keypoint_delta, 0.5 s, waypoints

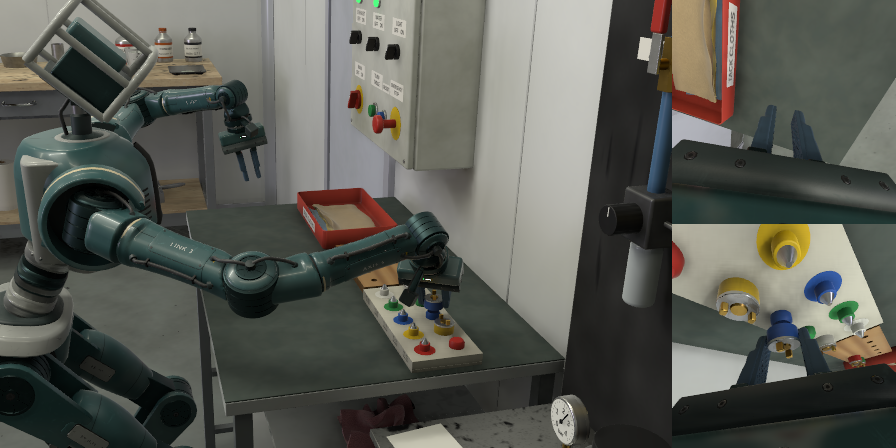R 192 618 1293, 18 82 54, -95 0 31, 36. L -207 537 1840, 20 98 6, -95 21 -25, 20. Base. Camera 679, 0 34 94, 100 -1 0

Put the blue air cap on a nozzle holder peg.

R500508500496500501504500499 L500499499 B500499500
